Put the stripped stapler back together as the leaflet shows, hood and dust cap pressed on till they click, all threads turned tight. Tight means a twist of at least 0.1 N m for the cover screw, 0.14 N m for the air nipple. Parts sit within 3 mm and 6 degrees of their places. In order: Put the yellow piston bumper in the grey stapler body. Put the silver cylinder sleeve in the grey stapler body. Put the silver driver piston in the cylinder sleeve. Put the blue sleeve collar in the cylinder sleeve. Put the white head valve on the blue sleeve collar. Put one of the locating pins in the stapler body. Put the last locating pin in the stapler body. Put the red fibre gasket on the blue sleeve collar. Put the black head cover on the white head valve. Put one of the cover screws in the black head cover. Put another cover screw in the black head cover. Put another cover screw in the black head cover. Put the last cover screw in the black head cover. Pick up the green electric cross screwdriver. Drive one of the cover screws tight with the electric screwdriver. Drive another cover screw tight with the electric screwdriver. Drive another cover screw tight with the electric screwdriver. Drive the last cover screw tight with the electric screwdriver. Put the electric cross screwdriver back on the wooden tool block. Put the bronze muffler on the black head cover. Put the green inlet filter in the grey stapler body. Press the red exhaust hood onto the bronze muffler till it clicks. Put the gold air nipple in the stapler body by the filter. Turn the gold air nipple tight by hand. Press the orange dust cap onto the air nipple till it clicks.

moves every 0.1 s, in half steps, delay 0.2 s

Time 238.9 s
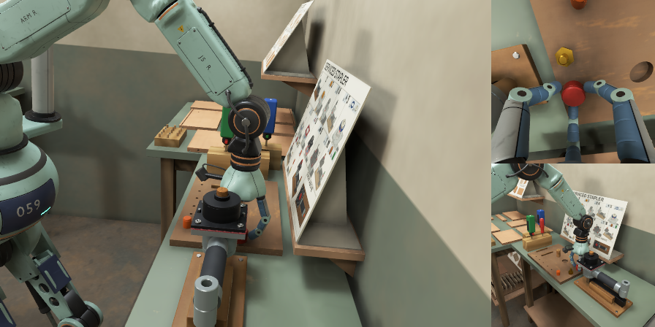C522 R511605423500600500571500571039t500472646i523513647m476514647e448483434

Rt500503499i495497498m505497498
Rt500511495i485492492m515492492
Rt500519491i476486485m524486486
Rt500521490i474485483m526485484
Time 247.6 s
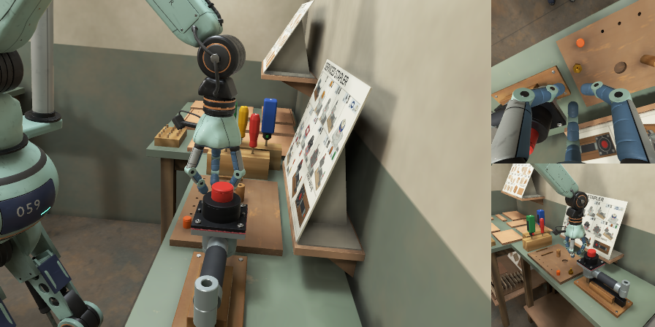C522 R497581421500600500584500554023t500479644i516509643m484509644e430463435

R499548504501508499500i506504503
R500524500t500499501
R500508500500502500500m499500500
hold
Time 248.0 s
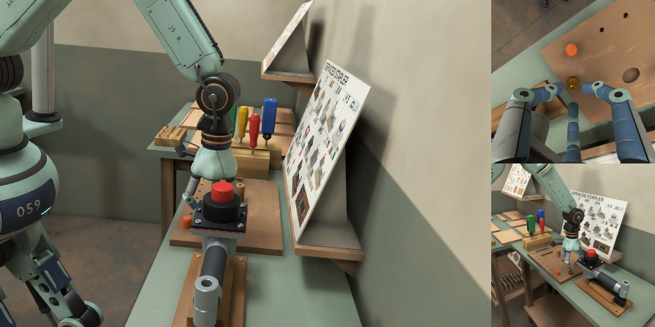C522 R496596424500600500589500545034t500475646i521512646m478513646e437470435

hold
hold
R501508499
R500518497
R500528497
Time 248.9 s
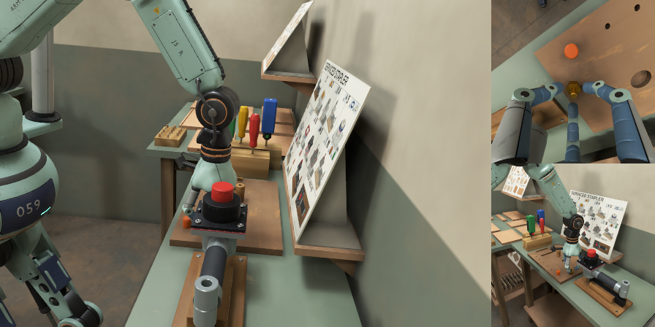C522 R496603424500600500590500544035t500474647i522513647m478513646e441473434

R500508500
R500504500
hold
Rt500505500i495497500m504498500
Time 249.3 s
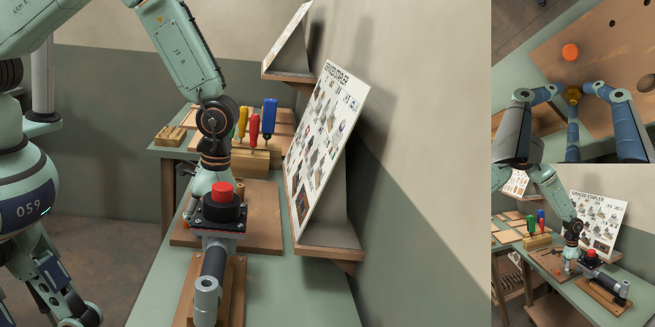C522 R496606424500600500590500544035t500474647i522513647m478513646e442476434

hold
Rt500505500i495497500m504498500
Rt500505500i495497500m504498500
Rt500505500i495497500m504498500
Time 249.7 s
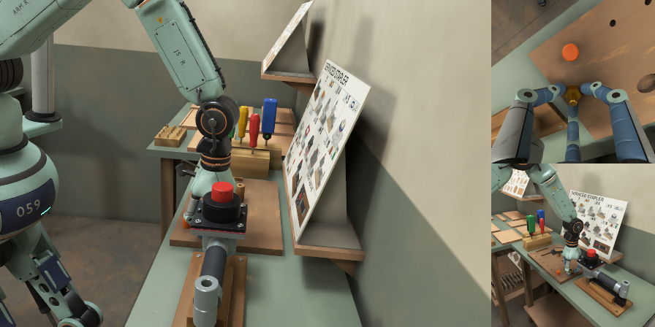C522 R496607424500600500590500544027t500479647i518511647m481511647e442476434

Rt500505500i495497500m504498500
Rt500500499i499499499m504497500
Rt500505498i494496497m505497498
Rt500511495i486492492m512493493
Rt500513494i484491491m513493492
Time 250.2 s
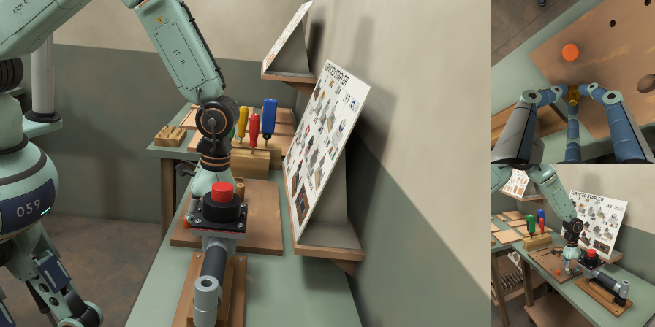C522 R496606424500600500590500544021t500482647i516509648m484509647e442476434

hold
Rt500511495
Ri486491492
hold
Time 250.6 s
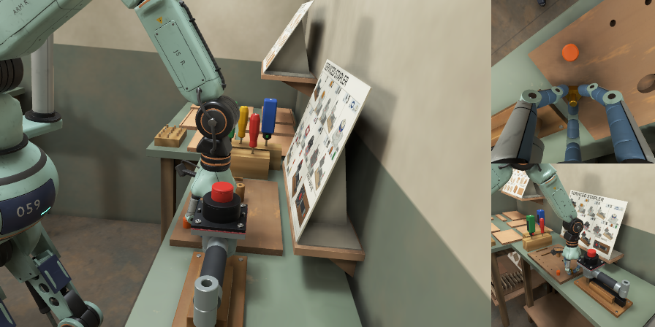C522 R496607424500600500590500544018t500483646i514509647m485509646e442476434

hold
R500478500
R500450500500498500500
R500426497500484500500
R499410493500470500500
R500406486500466500500t500512494i484489490m514492492
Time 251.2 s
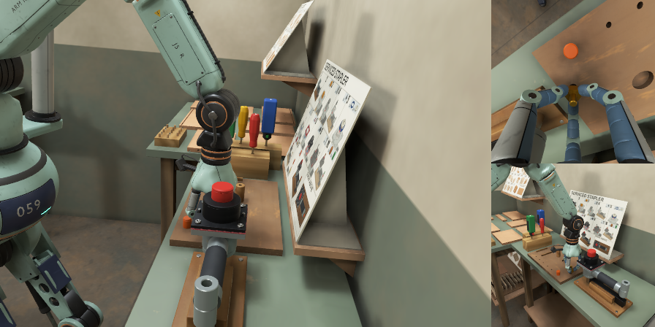C522 R496601424500600500589500545018t500483646i514509647m485509646e440473434

R502406479500464500500t500514493i482488489m516491490
R502408467501464501500t500515493i480488488m518490490
R502414459501464501500
R502420448500464500500
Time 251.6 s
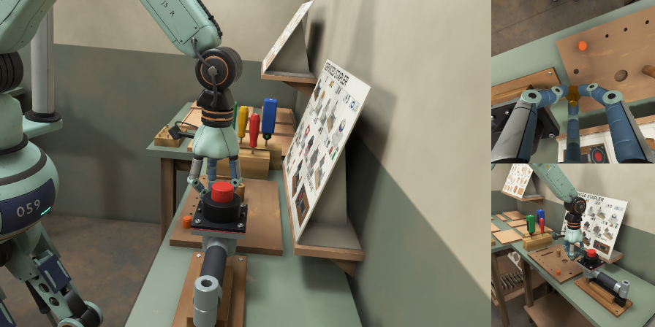C522 R496581421501600500575499566018t500483646i514509647m485509646e430463435

R503428438500464500500
R503438426499464501500
R503448421499464501500
R503460412500464500500
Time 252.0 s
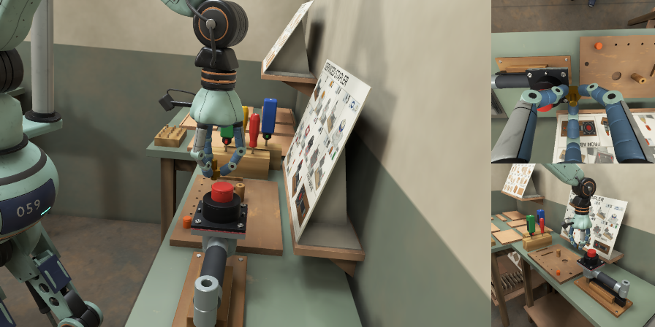C522 R496563409501600501554499584017t500484646i514509647m485509646e423458432

R505472408500464500500
R505484405500464500500
R505496402500464500500
R505508402500464500500
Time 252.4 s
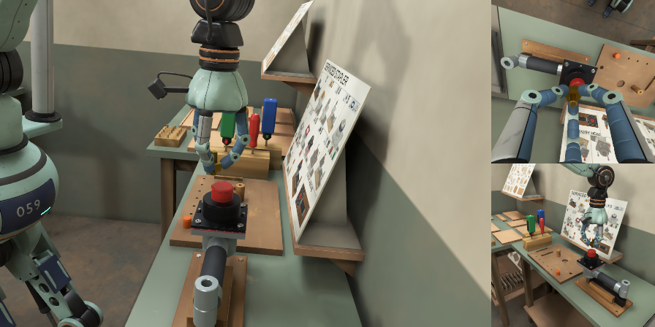C522 R497553390500600501529499596017t500484646i514509647m485509646e423460426

R503518407497464500500
R503530410497464500500
R505542414499464499500
R503558424499464499500
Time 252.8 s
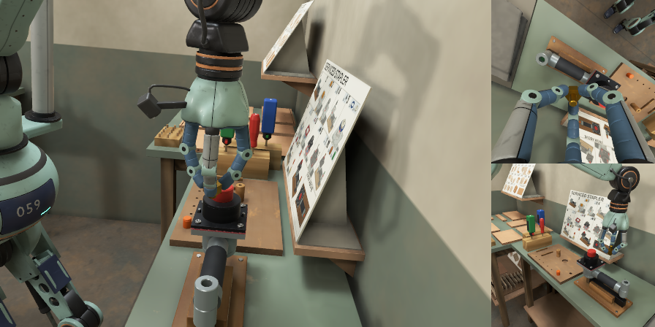C522 R498555369500600501502499600017t500484646i514509647m485509646e428468415

R502566439500466500500
R503560463500472500500
R501552482499480499500
R500528494499490499500
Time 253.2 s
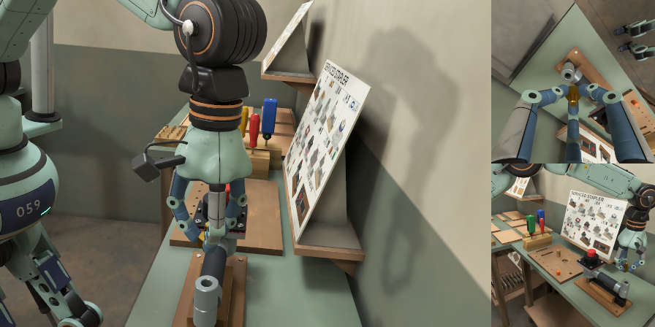C522 R498566352499600501475499597017t500484646i514509647m485509646e433481404

R500508500499496499500
hold
Rt500510495i487490492m512493493
R499500501
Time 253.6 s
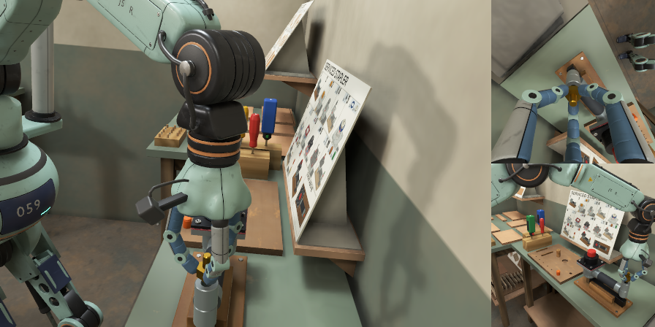C522 R499573350500600501465499594017t500484646i514509647m485509646e434484402

hold
Rt500511495i486491492m512493494
hold
R500500500499500501500
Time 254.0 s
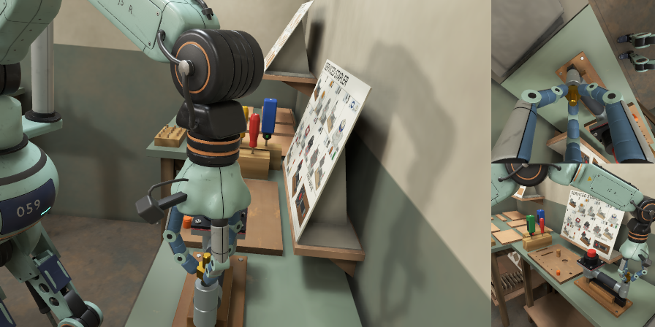C522 R498574350500600500465500594018t500483646i515508647m485509646e434484402

R501504501494500503500
R503508506490500507500
R503508506491500506500
R501506501
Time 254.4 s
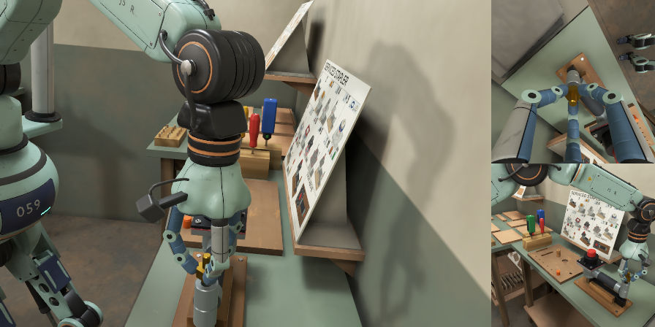C522 R498574350499600498465501594018t500483646i514508647m485509646e434484403

R500504500
R500504500
R500504500
R500504500
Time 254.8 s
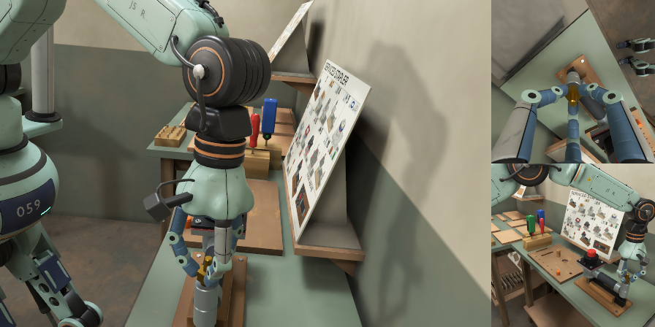C522 R499575350497600495465504594018t500483646i514508647m485509646e435484404

hold
hold
R500500500t500513494i484490491m514492493
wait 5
R500500500500528500500t500511495i486491492m512493494
R500500500500560500500
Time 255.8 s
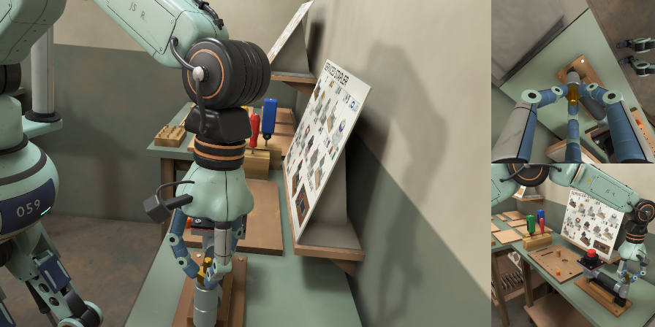C522 R499576350497600495465504594018t500483646i514508647m485509646e436484404

R500500500499586501500
R500500500499600501500t500513494i484490491m513492493
R500500500499608501500t500512494i485491491m512492493
R500500500500610500500t500514493i483490490m514491492
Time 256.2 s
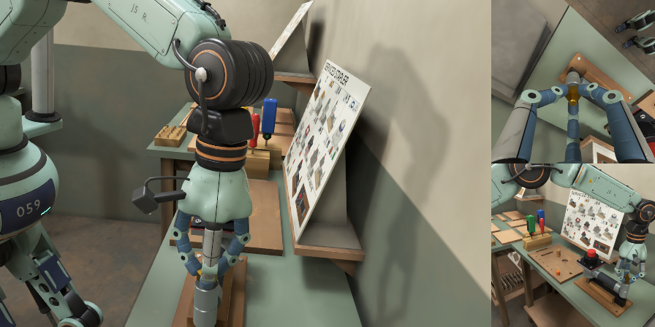C522 R499576350495600496504504600018t500483647i515508647m485509646e436486403

R500500500500610500500t500515493i481489489m516490491
R500500500500608500500t500516492i480488488m517490490
R500500500499606501500i481488488
R500500500499610501500
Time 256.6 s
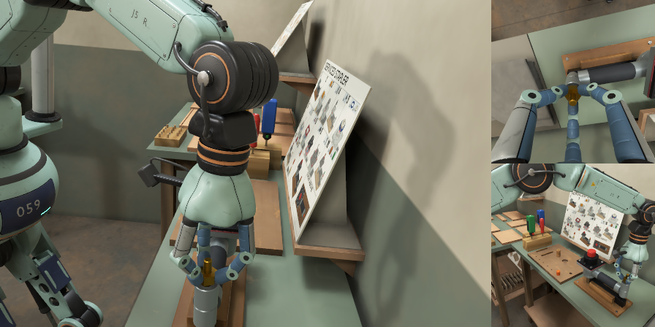C522 R499576350494600502577504564018t500483646i514508647m485509646e437489401

R499500501500606500500
R499500501500610500500
R499500501500610500500
R499500501500610500500
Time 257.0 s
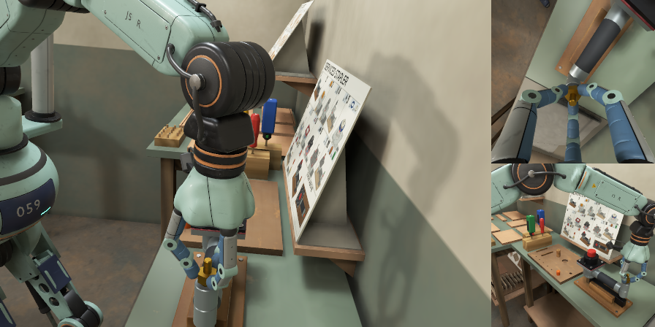C522 R499576350497600505599504488017t500483646i514508647m485509646e436489400

R499500501500610500500
R499500501500610500500
R499500501499608501500
R499500501499610501500m516489490
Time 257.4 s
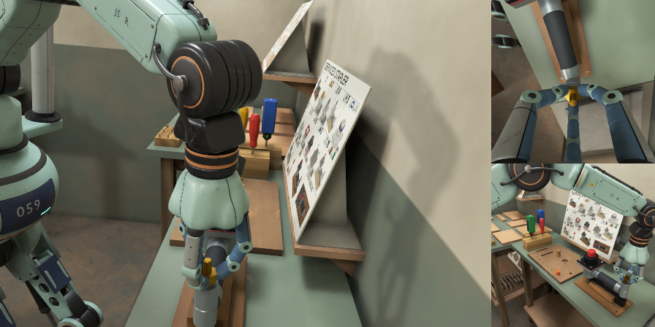C522 R499576350502600506557504418017t500483646i514508647m485509646e434486400

R500500503500608500500
R500500503500610500500
R500500503499610501500
R500500503499606501500
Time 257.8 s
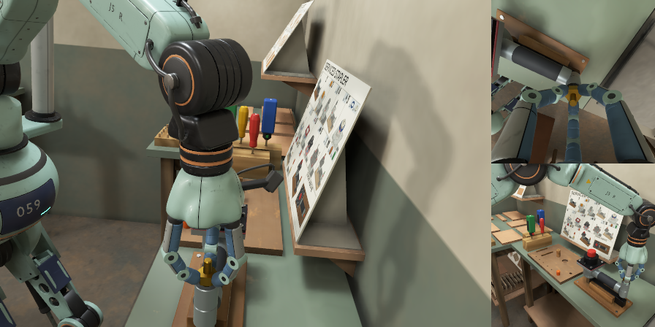C522 R499576350506600503479504402017t500484646i515508647m485509646e433483402

R500500503500608500500
R499500501499608499500
R501500501499608501500t501516492i480489488m515488491
R501500501499600501500t500512495i484492492m512491494
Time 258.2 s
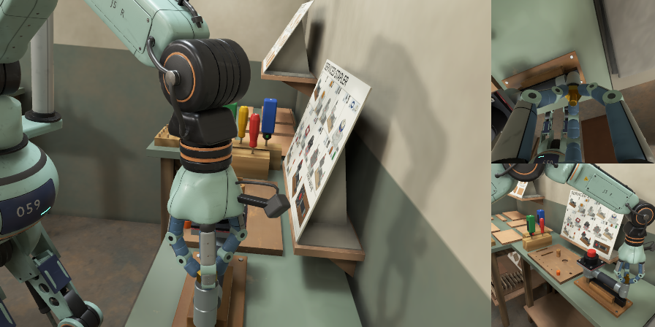C522 R499576350506600498413504450017t500483646i515508647m486509645e433481403

R501500501499562501500t500504498i494497497m504497498
R499500501500514500500t500499500i501500500m500501500
R500502500500474500500t500497500i503501500m498502500
R500502500500442500500t500495500i504502500m496503500
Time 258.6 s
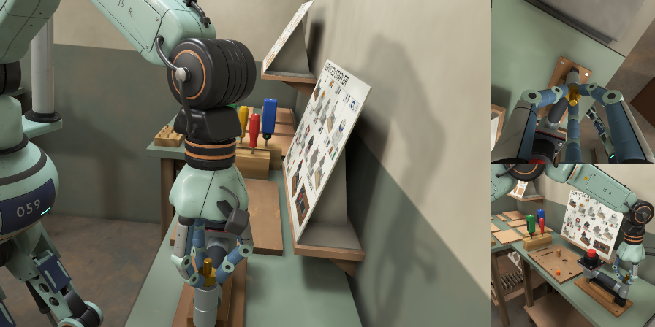C522 R499576350503600494401504515018t500483647i515508647m485509646e433481404

R500500500500418500500t500495499i505503499m494503500
R500498500501400499500i504503499m496502500
R500500500501392499500t500498500i502502500
R500502497500392500500
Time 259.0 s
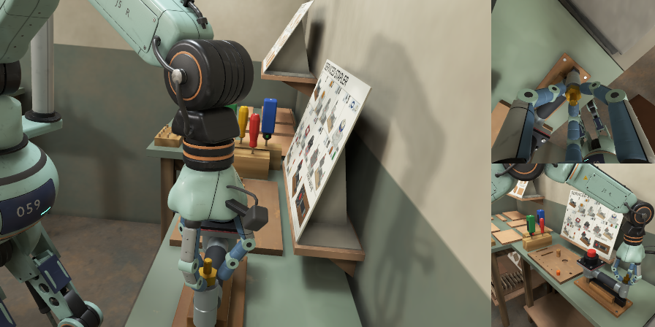C522 R499576350505600496403503477028t500478647i519510647m481512646e433481404

R500500497500394500500
R500500500501390499500m500500501
R500500500501392499500
R499500499501392501500
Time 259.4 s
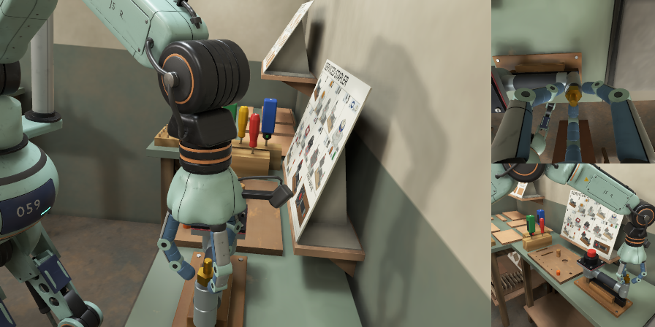C522 R499576350506600500451503413033t500476646i521512647m479512646e433482403

R501500499501394501500
R501500499501394499500
R500500500501392499500
R500500500500392500500
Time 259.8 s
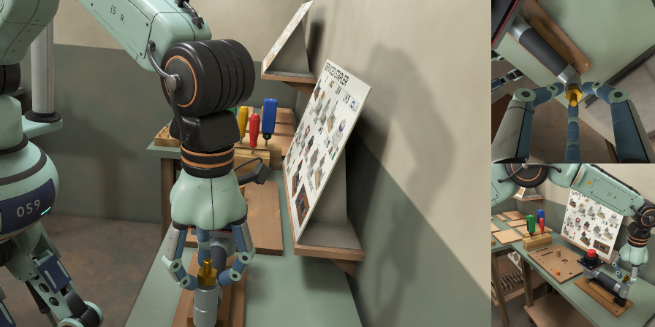C522 R499576350503600505531504405033t500476647i521512647m479513647e434485401

R503500500500392500500
R501502501500392500500
R500502500500392500500
R500500500500392500500
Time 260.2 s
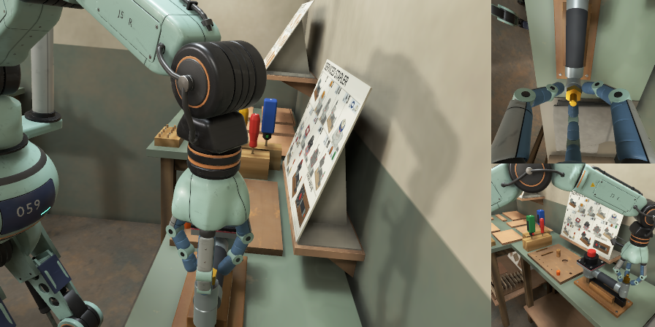C522 R499576350499600506591504458033t500476647i521512647m479512647e435488400

R501498501500392500500
R501498501500390500500
R501500501501390501500
R500500500501392501500
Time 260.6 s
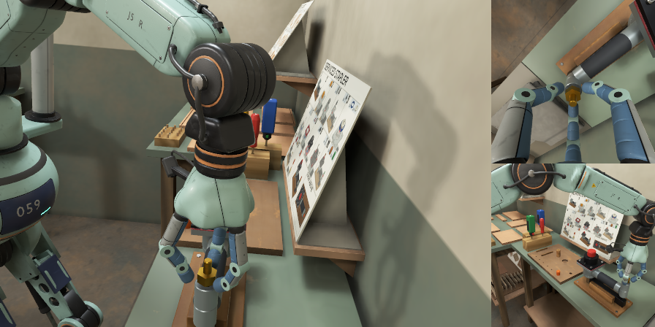C522 R499576350495600503592504538033t500476647i521512647m479512647e437489401

R500500500501392499500
R499500501501392499500
R499500501500392500500
R500500500500400500500t500505500i495497500m505497500
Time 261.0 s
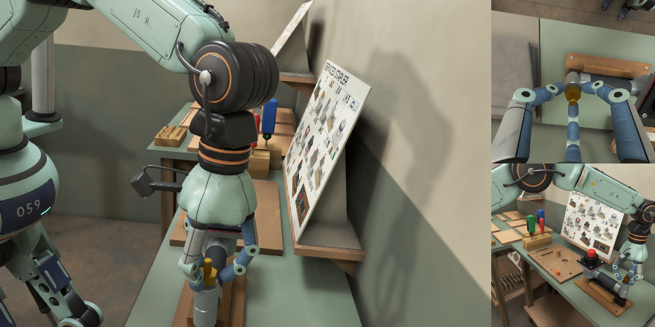C522 R499576350494600499533503594033t500476647i521512647m479512647e437487402

R500500500500438500500
R500500500500476500500t500505500i495497500m505497500
R500500500t500505500i495497500m505497500
Rt500505500i495497500m505497500
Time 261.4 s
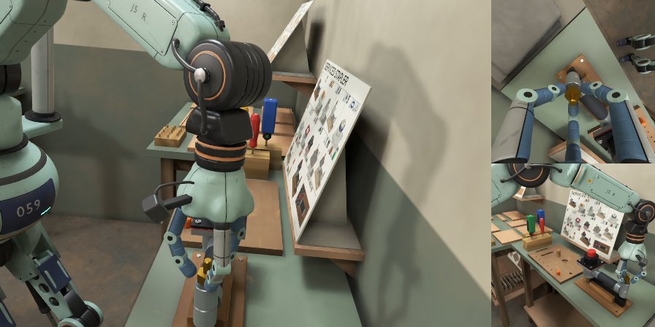C522 R499576350496600495467504594026t500479647i518510647m482511647e436485404

Rt500502499i496498498m504497498
Rt500508496i489494494m511493494
R500502500500506500500t500513493i483490489m518489489
R500500500500530500500t500515492i481489488m520489487
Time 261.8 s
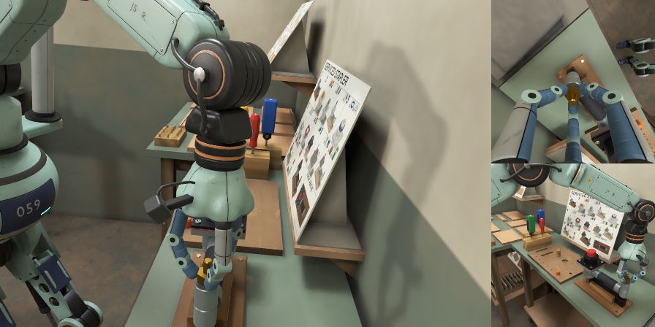C522 R499576350496600495465504594020t500482647i515509647m485509648e436484404

R500500500500556500500
R500500500500582500500m519489488
R499498499499600501500i481490489m518489489
R499498499499608501500
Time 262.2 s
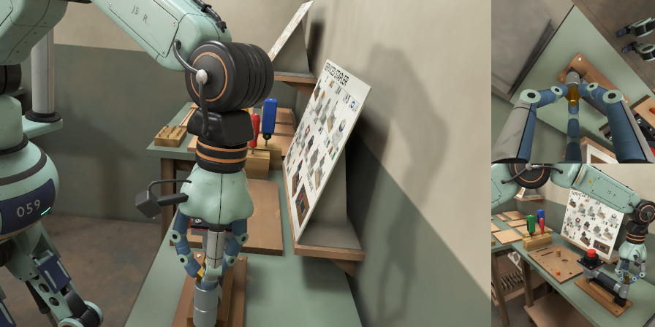C522 R499576350495600496495503600017t500483646i515508646m486509646e436485403

R499498499500610500500
R499498499500610500500
R499498499499610501500
R500498500499608501500
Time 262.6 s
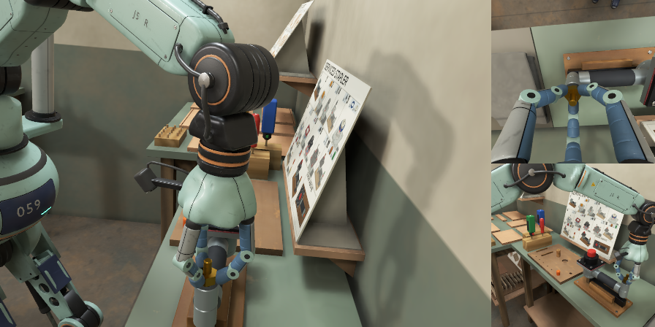C522 R499576350494600501569503572018t500483646i515508646m486509647e437488402

R499498501500608500500
R497498500500608500500
R499498501499610501500
R499498501499610501500
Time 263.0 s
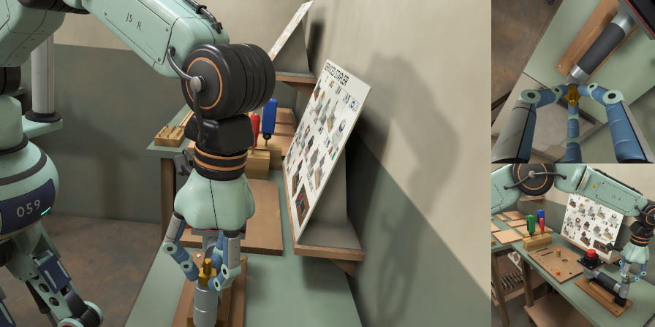C522 R499576350496600505600504498018t500483646i515508646m486509647e436489400

R499498501499608499500
R499498501500606500500m518488488
R499498501500608500500
R500498503500610500500
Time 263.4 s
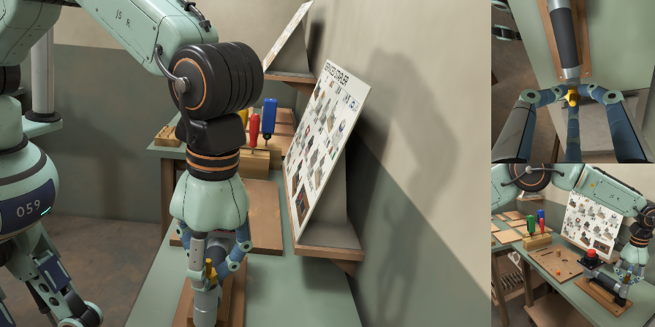C522 R499576350502600506566504425018t500483646i515508646m486509647e435487400

R499498504500610500500
R500498503499610501500
R500498503499608501500
R500498503500608500500
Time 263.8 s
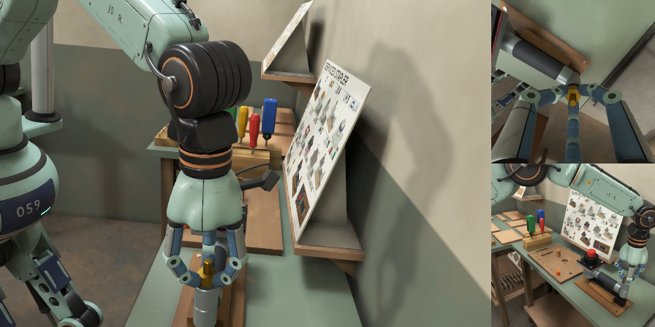C522 R499577350506600503488504401018t500483646i515508646m486509646e433484401

R500498503500608500500
R500500503499608501500
R501498501499606501500
R501498501497606500500
